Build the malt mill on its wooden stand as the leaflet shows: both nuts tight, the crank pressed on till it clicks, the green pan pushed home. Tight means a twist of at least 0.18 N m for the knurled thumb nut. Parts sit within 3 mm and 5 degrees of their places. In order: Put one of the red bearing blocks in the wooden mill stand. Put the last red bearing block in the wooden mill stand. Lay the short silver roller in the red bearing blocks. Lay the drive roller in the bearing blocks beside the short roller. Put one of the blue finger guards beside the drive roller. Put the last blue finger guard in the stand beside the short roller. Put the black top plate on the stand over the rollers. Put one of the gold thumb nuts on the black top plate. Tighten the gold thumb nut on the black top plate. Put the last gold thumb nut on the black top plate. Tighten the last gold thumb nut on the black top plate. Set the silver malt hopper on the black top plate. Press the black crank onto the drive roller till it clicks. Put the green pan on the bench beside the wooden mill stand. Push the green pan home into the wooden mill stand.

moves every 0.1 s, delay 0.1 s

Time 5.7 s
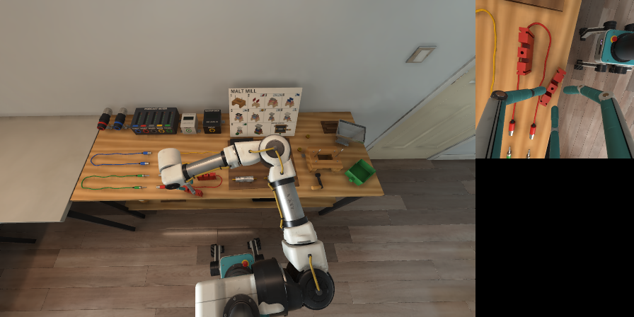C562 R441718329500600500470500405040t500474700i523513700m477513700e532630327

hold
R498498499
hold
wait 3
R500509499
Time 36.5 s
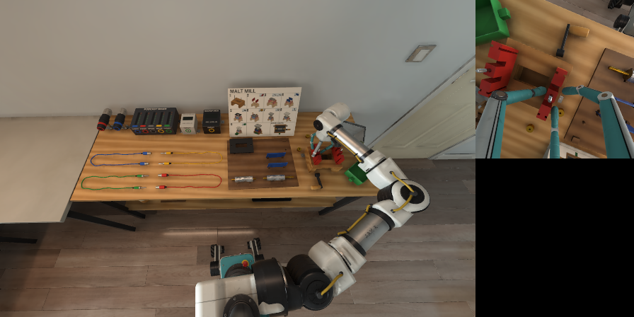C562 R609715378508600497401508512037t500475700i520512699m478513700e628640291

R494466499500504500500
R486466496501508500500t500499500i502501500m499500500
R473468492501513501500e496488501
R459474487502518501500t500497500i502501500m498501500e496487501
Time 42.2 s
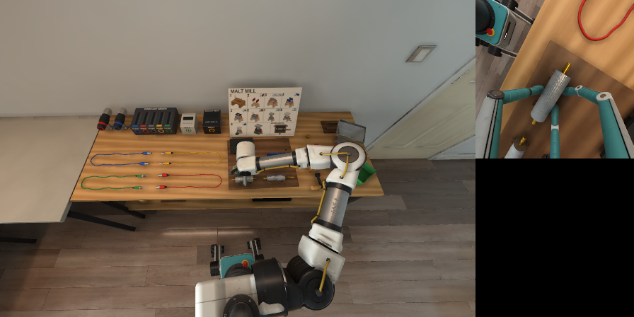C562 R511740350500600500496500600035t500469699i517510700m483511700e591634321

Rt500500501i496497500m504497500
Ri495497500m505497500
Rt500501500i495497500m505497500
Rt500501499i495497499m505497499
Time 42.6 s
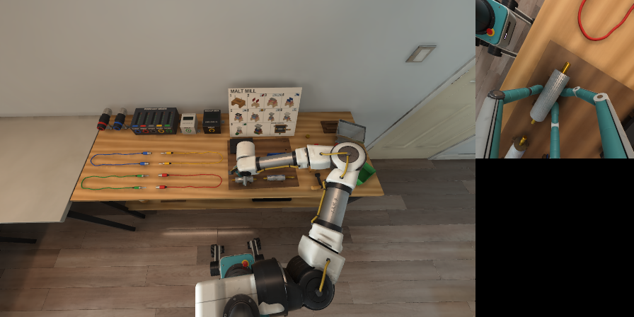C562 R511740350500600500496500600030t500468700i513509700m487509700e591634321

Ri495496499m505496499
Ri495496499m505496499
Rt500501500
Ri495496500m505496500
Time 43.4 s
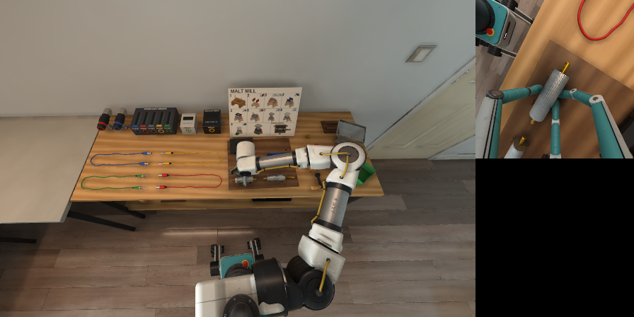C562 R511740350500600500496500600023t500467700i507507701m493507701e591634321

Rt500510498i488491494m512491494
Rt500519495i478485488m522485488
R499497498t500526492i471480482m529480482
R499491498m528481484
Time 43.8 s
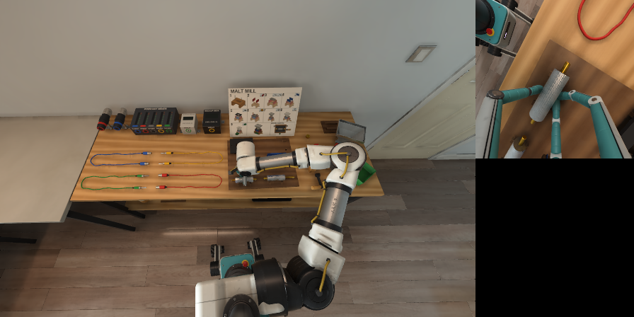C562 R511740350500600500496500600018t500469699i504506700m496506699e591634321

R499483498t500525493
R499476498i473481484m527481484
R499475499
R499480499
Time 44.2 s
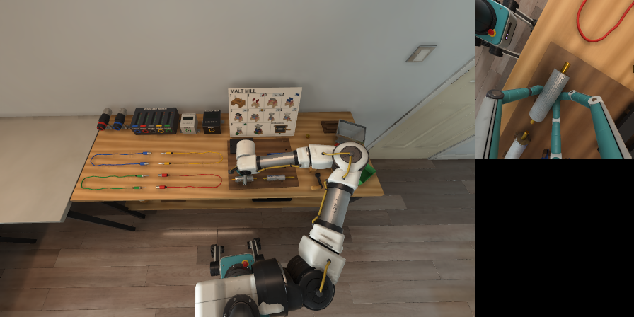C562 R511735350500600500496500600017t500469699i504506699m496506699e592631320

hold
hold
hold
hold
R504483500
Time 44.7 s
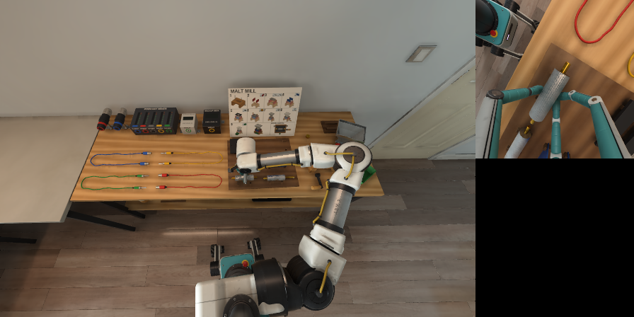C562 R511732350500600500496500600017t500469699i504506699m496506699e592630319

R510470502
R525459507e521484483
R539458510
R550460515
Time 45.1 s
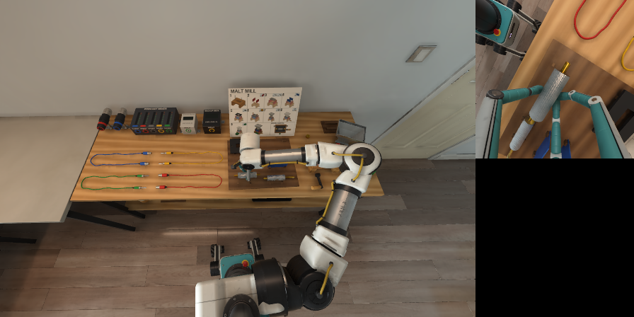C562 R518722352500600500496500600017t500469699i504506699m496506699e599626314

R556464516
R560469517e536501473
R561472517500501499500e536502471
R562475517501501499500e534504471
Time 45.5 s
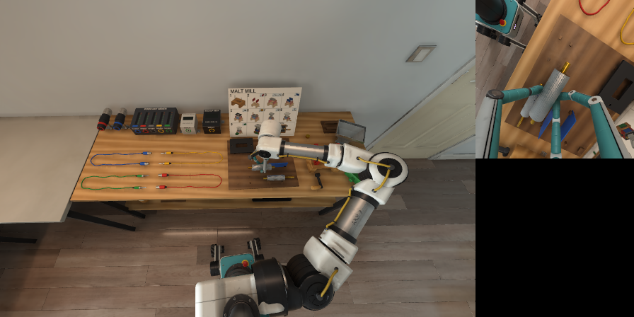C562 R538712358500600500496500600017t500469699i504506699m496506699e612626304

R562476516503501499500e533506470
R563478517505500499500e532510470
R563480516506500499500e531514470
R563482516507500499500e529515470
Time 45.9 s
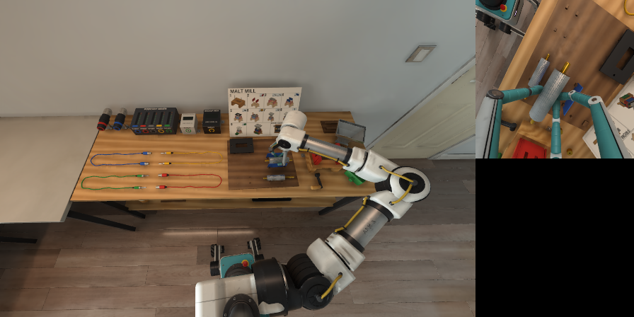C562 R559705365500600505496495600017t500469699i504506699m496506699e623629294

R564483516507501499500e527516470
R564484516507501499500e524515471
R563485516507501499500e520515475
R561487516507500499500e518515476
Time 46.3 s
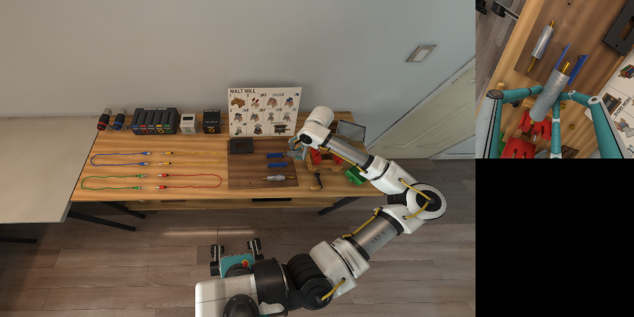C562 R582701371500599513497487599017t500469699i504506699m496506699e631634283

R559488516507500500500e515514479
R558490515507500500500e513513481
R559492515507500499500e511512483
R559495515506501499500e509511485
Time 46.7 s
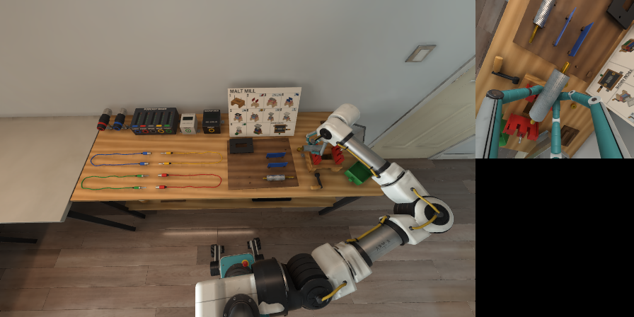C562 R602698378500598522497478598017t500469699i504506699m496506699e636639276

R559498515506501499500
R554504514506501499500
R547510511506500499500
R531518506
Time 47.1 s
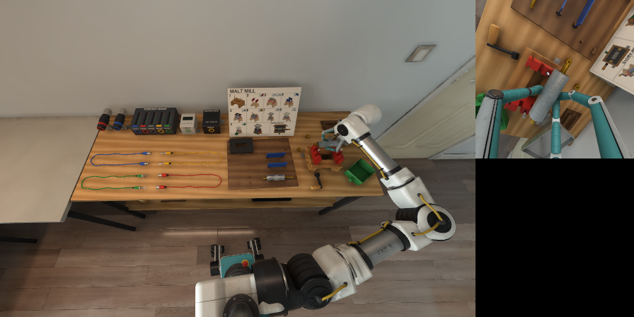C562 R621701383500596528498472596017t500469699i504506699m496506699e638643272

R516522502503500500500
R504517500
hold
hold
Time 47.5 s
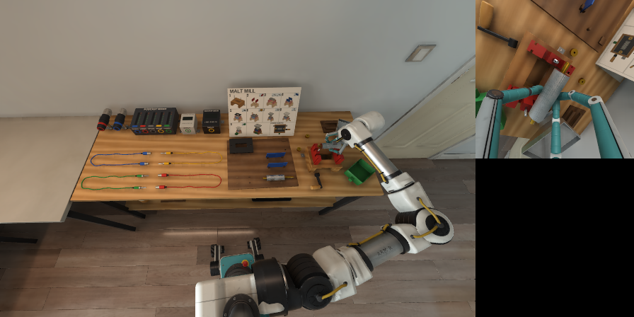C562 R626708385500595531498469595017t500469699i504506699m496506699e639646271

hold
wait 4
R498495497
hold
hold
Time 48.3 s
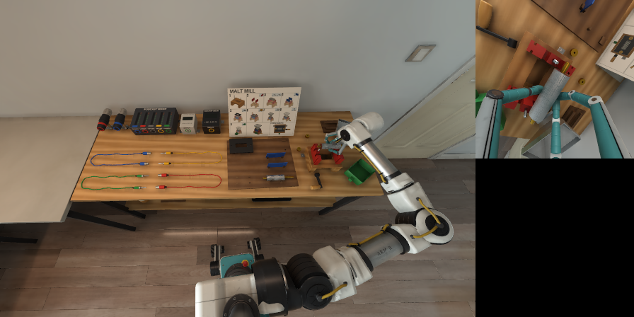C562 R625707384500595531498469595017t500469699i504506699m496506699e639646270

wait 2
R499499498
R500502498
R500503498
R500503498
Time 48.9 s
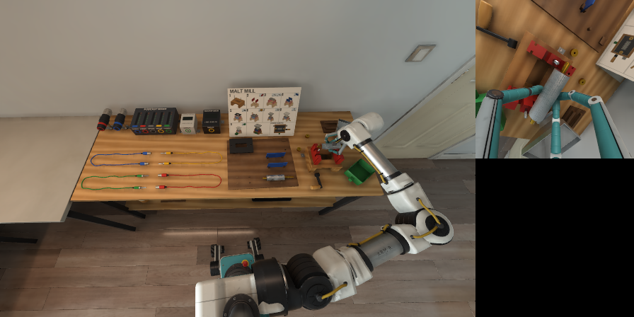C562 R626708384500595531498469595017t500469699i504506699m496506699e639646270

R499503498
R499503498
hold
R499499498
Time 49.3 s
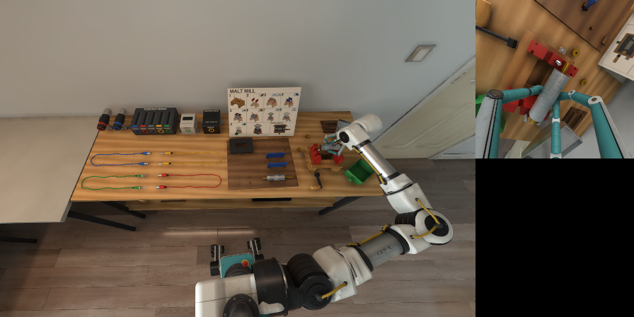C562 R626711384500595531498469595017t500469699i504506699m496506699e639647270

hold
hold
hold
R498504498
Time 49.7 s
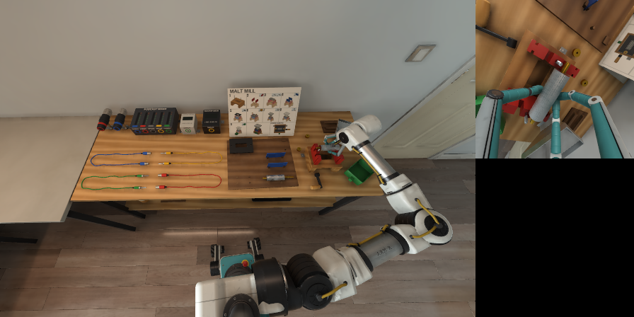C562 R626711384500595531498469595017t500469699i504506699m496506699e639647270

R498511498
R499514498
R499512498
R499509498
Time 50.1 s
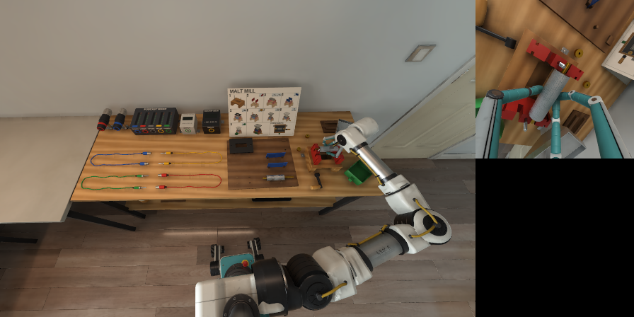C562 R626716384500595531498469595017t500469699i504506699m496506699e639648270

R498506498
R499503498
hold
hold
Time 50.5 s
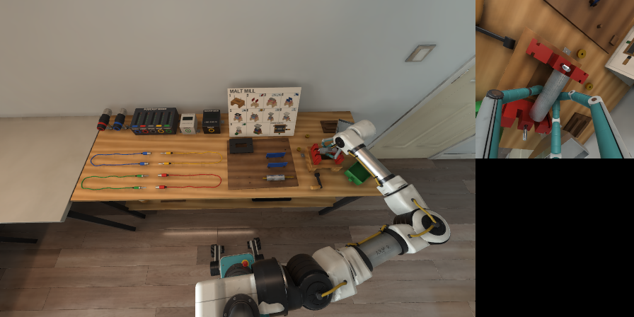C562 R626719385500595531498469595017t500469699i504506699m496506699e640649270

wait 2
R499499499t500525493i474481485m526481485
Rt500518495i486488491m514488491
Rt500505499i509502499m491502499
R498498498t500496500i526511500m475511500
Rt500495501i529513501m471513501
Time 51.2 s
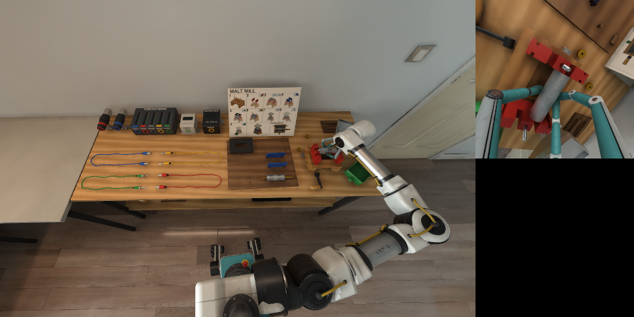C562 R626719385500595531498469595021t500468699i506507698m494507698e640649271

Rt500494501i526512501m474512501
Rt500497500i509505500m491505500
Ri500501500m500501500
R499497498t500501500i499499501m503499501
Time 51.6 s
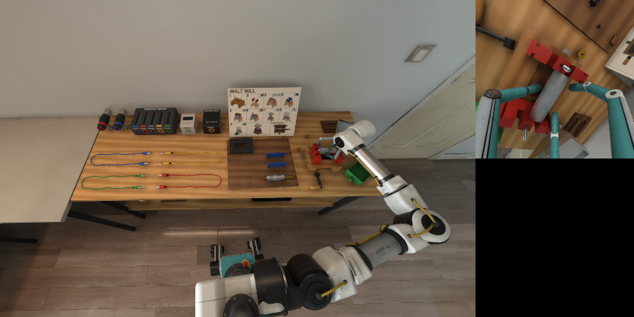C562 R626719385500595531498469595064t500463699i533519699m465520699e640649271

R499488494501500500500
R500478490m501499500
R500469487500500500500
R498464486498500500500
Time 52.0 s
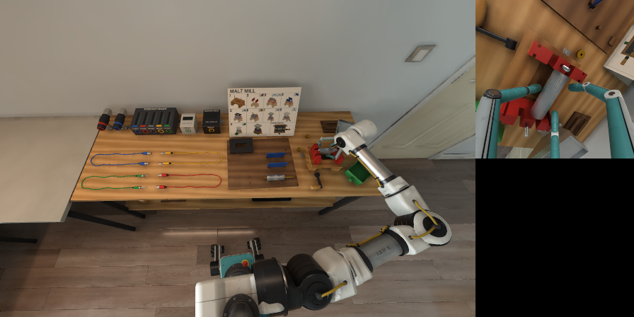C562 R626715383500595531498469595060t500464700i532518700m468518700e641649268

R489458486495500500500
R478455484493500500500e494481510
R461461481491500499500e492478513
R446473477490500499500e491478515
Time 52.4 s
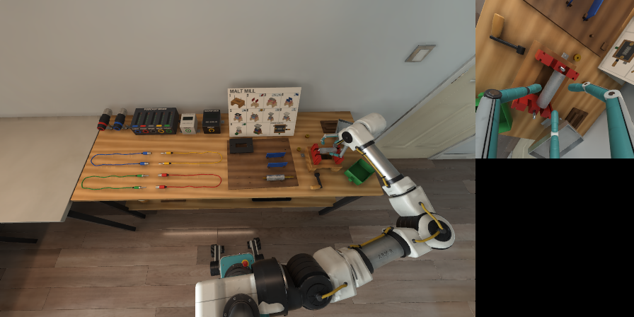C562 R622702378500596526498474596060t500464700i532518700m469518699e639645270

R437490475488500499500
R434501475488500500500
R433510475488499500500
R434516476489499500500e486487523
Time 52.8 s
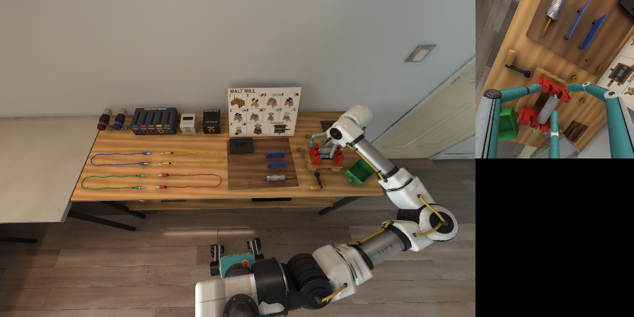C562 R601698369501599514498486599060t500464700i532518700m469518699e636639276

R435521476490499500500e484487525
R436525477491500500500e483490526
R437528477e485494523
R439531477497500501500e486497521
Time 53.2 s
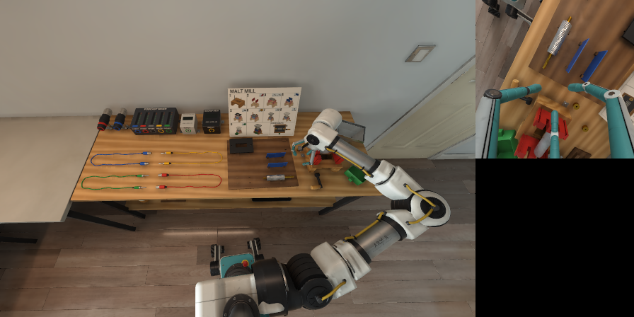C562 R579706361501600502497498600060t500464700i532518700m469518699e630634285

R442534477499499501500
R446536479
R460537484
R475534490
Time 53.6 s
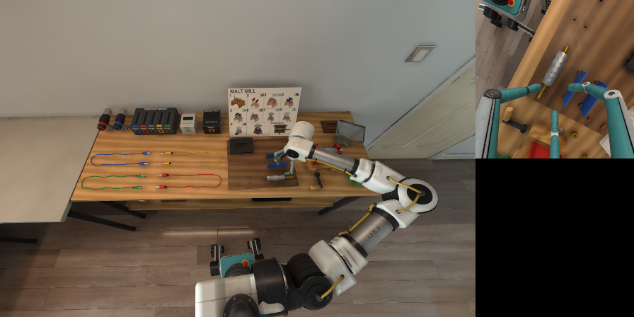C562 R560718354501600500496500600060t500464700i532518700m469518699e626634293

R488523495
hold
hold
hold
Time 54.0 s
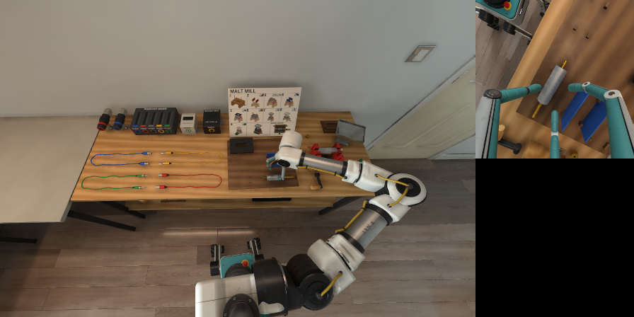C562 R556726352501600500496500600060t500464700i532518700m469518699e625636295

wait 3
R500499499
hold
hold
R500499499
hold
hold
R499509499
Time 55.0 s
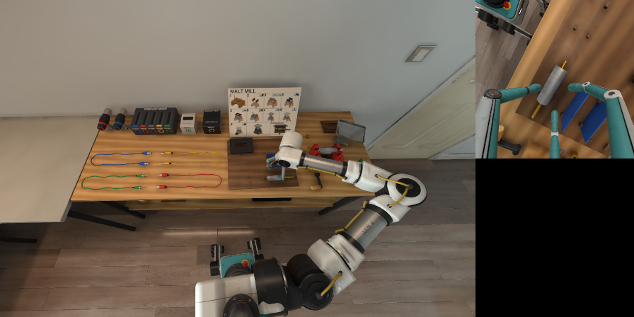C562 R556726353501600501496500600060t500464700i532518700m469518699e625637294

R499519499499500500500e499506503
R499526498e498507505
R499527499
R499524499
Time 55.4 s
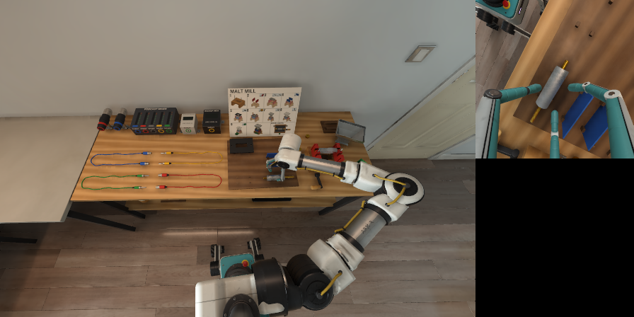C562 R556733352500600499496501600060t500464700i532518700m469518699e624638296

R499521499
R499514498
hold
hold
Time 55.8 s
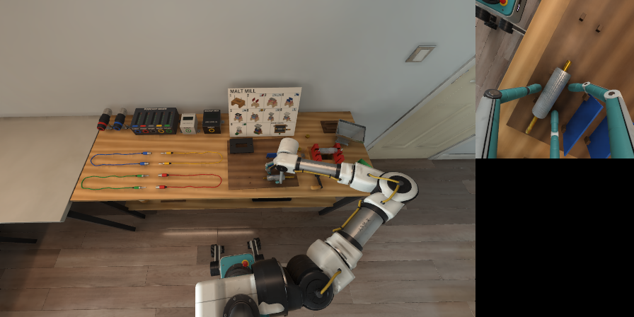C562 R556740352500600499496501600060t500464700i532518700m469518699e624641297

Rt500503500i497498500m502499500
Rt500505500i495497500m504498500
Rt500505500i495497500
Rt500505500i495497500m504498500
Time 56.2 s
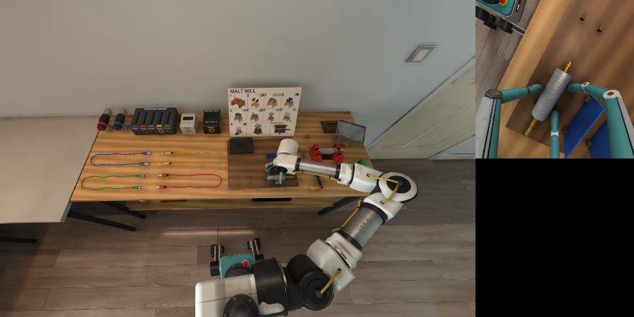C562 R556740352500600500496500600053t500467700i529516700m471517699e624641297

Rt500505500i495497500m504498500
Rt500505500i495497500m504497500
Rt500500499i495497499m504497500
Rt500499499i495497499m504497500
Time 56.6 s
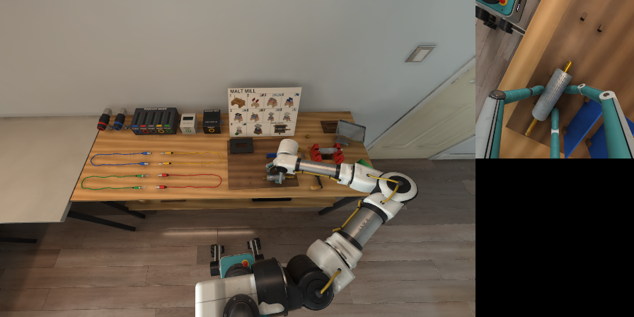C562 R556740352500600500496501600043t500471700i523513700m475515699e624641297

Ri495497499m504497500
Ri496498500m504497500
Ri496498500m504497500
Rt500499500i496498500m504497500
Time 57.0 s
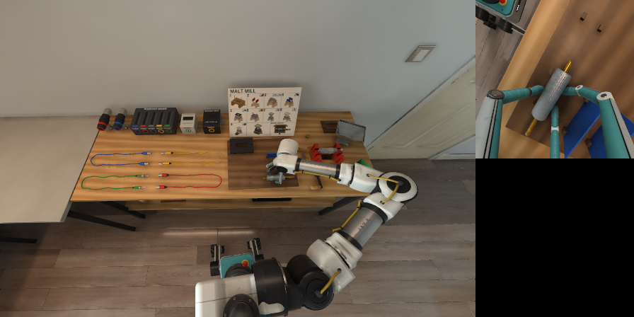C562 R556740352500600500496500600037t500469699i518511699m480512699e624641297

Ri496497500m504497500
Ri496497500m504497500
Ri496497500m504497500
Ri496497500m504497500
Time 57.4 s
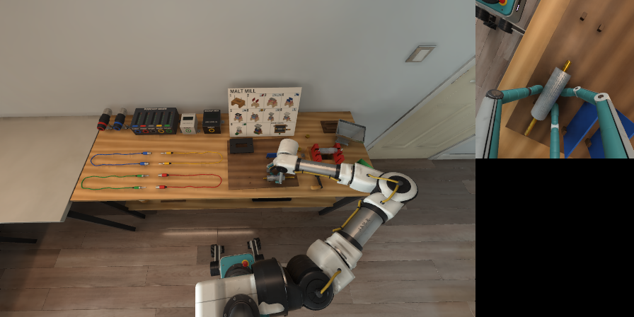C562 R556740352500600500496500600032t500468699i514509700m484509700e624641297

Ri495496500m505497500
Ri495496499
Rt500500501i494496499m505496499
Ri494495499m506496499
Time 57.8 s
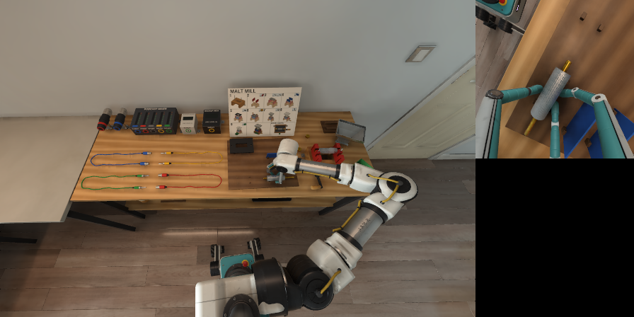C562 R556740352500600500496500600028t500467699i511508700m488508700e624641297

Ri494495499
Rt500500499i494495499m505496499
Ri494494499m505495499
Ri494494498m505495499
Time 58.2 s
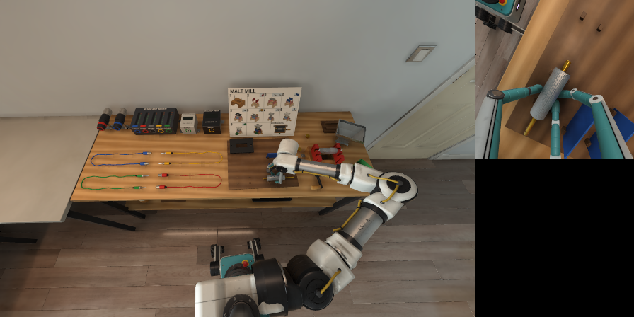C562 R556740352500600500496500600024t500466700i508507701m491507700e624641297

Rm505495499
Ri495495498m506495499
Rt500509498i487490493m511491494
Rt500518496i476484488m521485489
Rt500525493i469479482m529481483
R499491498
